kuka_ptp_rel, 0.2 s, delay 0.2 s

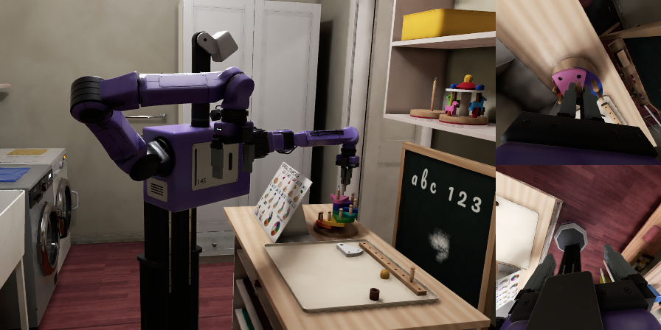R joints 151 48 61 114 -9 -115 95, 385 -174 1258, 0 0 -100, 0 -100 0, 94. L joints 103 116 85 54 -60 -115 -103, 112 822 1020, 0 -3 -100, 99 17 0, 14. Torso joints 829. Base. Camera 1172 -946 1505, -68 71 -21, 72 69 3

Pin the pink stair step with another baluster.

R: PTP_REL {A1 -0.05, A2 -0.09, A3 0.01, A4 -0.08, A5 -0.01, A6 0.02, A7 -0.02}
L: PTP_REL {A1 0.02, A2 -0.11, A3 -0.07, A4 -0.15, A5 0.01, A6 0.04, A7 -0.06}
L: GRIP(0.0)
